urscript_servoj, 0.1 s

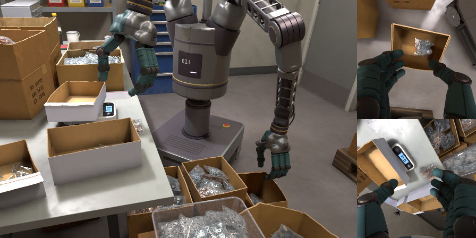R joints -11 59 22 78 -62 61 -39, 822 73 911, 25 -15 -96, -13 97 -19, 109, tips 0 -77 232, 37 61 234, 0 61 234, -37 61 234. L joints 40 85 -35 103 -47 -33 57, 224 539 325, 7 -3 -100, -63 -77 -2, 80, tips 0 55 232, 37 -53 234, 0 -53 234, -37 -53 234. Torso joints 43. Camera 1512 672 1239, -78 -42 -46, -49 87 3
servoj([-0.1968, 1.0291, 0.3908, 1.3545, -1.0812, 1.0731, -0.6853]) # right
rq_move(117) # right
set_thumb([0.000, -0.077, 0.232]) # right
set_index([0.037, 0.061, 0.234]) # right
set_middle([0.000, 0.061, 0.234]) # right
set_ring([-0.037, 0.061, 0.234]) # right
servoj([0.7046, 1.4883, -0.6133, 1.7922, -0.8201, -0.5824, 0.9861]) # left
rq_move(154) # left
set_thumb([0.000, 0.055, 0.232]) # left
set_index([0.037, -0.053, 0.234]) # left
set_middle([0.000, -0.053, 0.234]) # left
set_ring([-0.037, -0.053, 0.234]) # left
set_torso([0.043])

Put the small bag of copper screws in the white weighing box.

servoj([-0.1581, 1.0753, 0.4500, 1.2620, -1.0376, 1.1004, -0.9157]) # right
rq_move(132) # right
set_thumb([0.000, -0.066, 0.232]) # right
set_index([0.037, 0.059, 0.234]) # right
set_middle([0.000, 0.059, 0.234]) # right
set_ring([-0.037, 0.058, 0.234]) # right
set_middle([0.000, -0.053, 0.235]) # left
set_ring([-0.037, -0.053, 0.235]) # left
